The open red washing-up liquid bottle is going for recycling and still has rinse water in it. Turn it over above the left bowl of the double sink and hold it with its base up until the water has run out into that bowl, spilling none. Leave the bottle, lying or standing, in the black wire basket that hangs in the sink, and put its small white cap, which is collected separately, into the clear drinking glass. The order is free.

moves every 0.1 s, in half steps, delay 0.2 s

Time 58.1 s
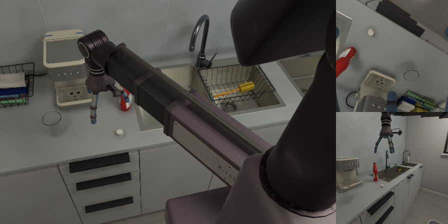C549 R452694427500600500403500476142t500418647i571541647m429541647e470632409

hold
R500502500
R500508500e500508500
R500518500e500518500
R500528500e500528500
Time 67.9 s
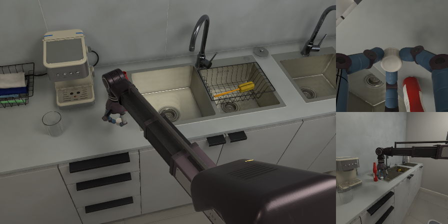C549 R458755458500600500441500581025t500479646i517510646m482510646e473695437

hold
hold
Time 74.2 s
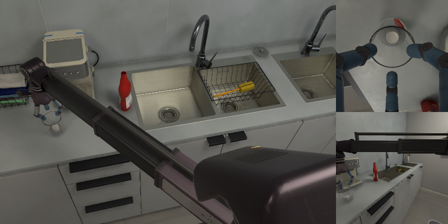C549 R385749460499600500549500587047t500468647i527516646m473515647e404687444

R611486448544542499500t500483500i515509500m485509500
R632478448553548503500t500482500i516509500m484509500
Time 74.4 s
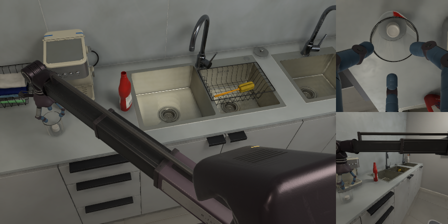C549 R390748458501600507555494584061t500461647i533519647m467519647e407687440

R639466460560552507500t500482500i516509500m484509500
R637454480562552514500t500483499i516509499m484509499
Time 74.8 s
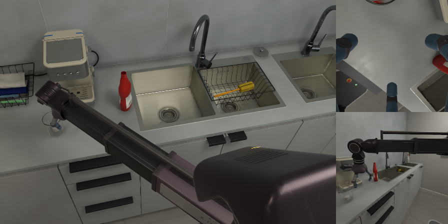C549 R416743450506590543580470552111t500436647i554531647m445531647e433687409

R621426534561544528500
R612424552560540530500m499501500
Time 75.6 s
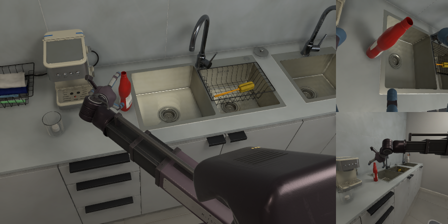C549 R454717469513548587599488492130t500427647i563536646m437537646e464687398

R526470542518508511500
R515484522
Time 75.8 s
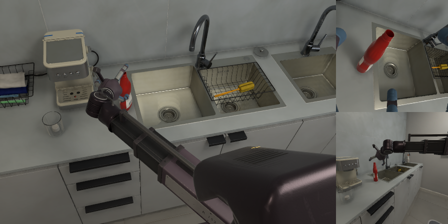C549 R459711476514540591599496486130t500427647i563536647m437537646e468687402

hold
hold
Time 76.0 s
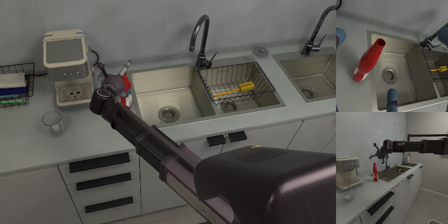C549 R462709479515535592599500484130t500427647i563536647m437537646e470687405

hold
R500498500
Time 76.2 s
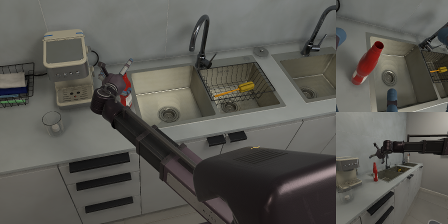C549 R462708480516534593599500483130t500427647i563536647m437537646e470687405

hold
R500506500
R500516500e498516499
R500532500e500532500
R500544500e499544502
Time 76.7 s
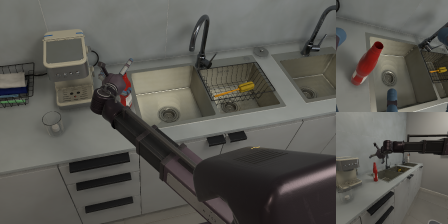C549 R462708480516534593599500483130t500427647i563536647m437537646e470687405

R500558500e499550502
R500564500e499552504
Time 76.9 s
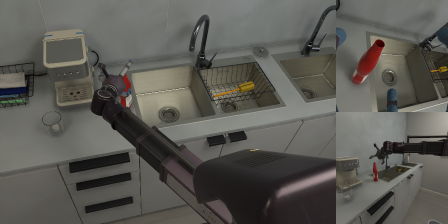C549 R462711480516535593599500483130t500427647i563536647m437537646e470690405

R500564500e499552504
R500558500e499552502
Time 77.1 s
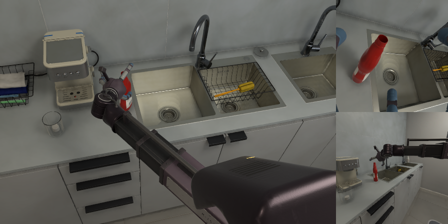C549 R462717480516535592599500483130t500427647i563536647m437537646e470697406

R500558500e499552502
R500556500e500552500
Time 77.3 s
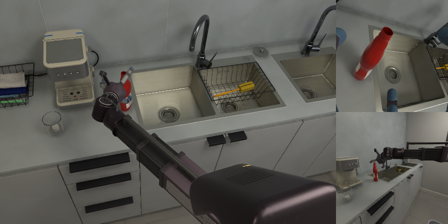C549 R462721480516536592599500483130t500427647i563536647m437537646e470699406

R500558500e499552502
R500556500e499552502
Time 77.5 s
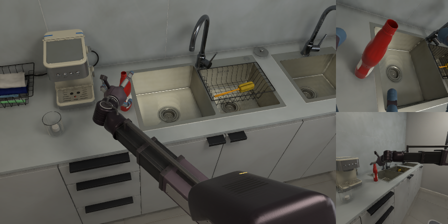C549 R462728480516536592599500483130t500427647i563536647m437537646e470707406

R500558500e499552502
R500556500e499552502
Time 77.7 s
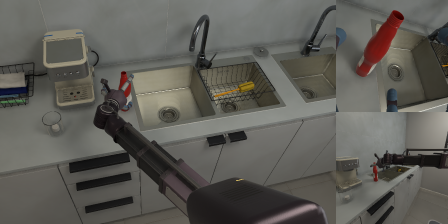C549 R462733480516536592599500483130t500427647i563536647m437537646e470712406

R500558500e499552502
R500558500e499552502
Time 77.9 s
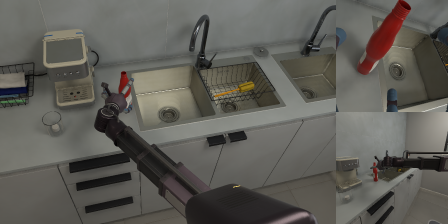C549 R462736480516536592599500483130t500427647i563536647m437537646e470714406

R500556500e500552500
R502548501e500552500
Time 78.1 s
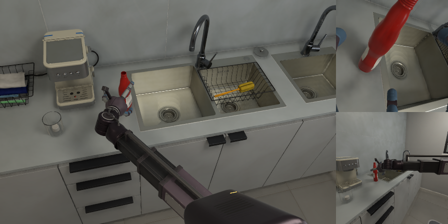C549 R462741480516536592599500483130t500427647i563536647m437537646e470719406

R500538500e499546498
R500522500e498528499
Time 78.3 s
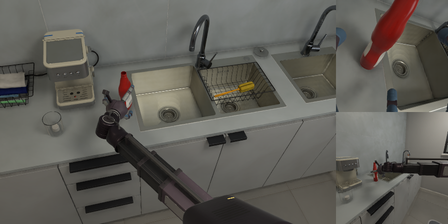C549 R462746480516536592599500483130t500427647i563536647m437537646e470724406

Re498510499
hold
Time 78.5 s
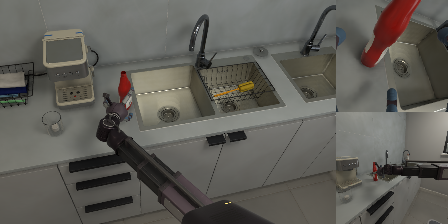C549 R462750480516535592599500483130t500427647i563536647m437537646e470729405

hold
hold
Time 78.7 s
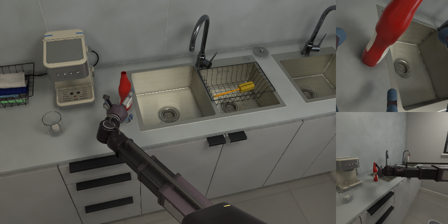C549 R462751480516534593599500483130t500427647i563536647m437537646e470730405

R504500518t500504500i497498500m503498500
R507500537t500509500i492496500m508495500
R509500560t500507500i498499500m502499500
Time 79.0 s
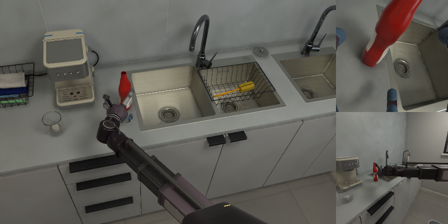C549 R462751480516534593599500483130t500427647i563536647m437537646e470730405

R510500573502500501500t500508501i489494502m511493502
R509498575t500497500i498499500m503498500
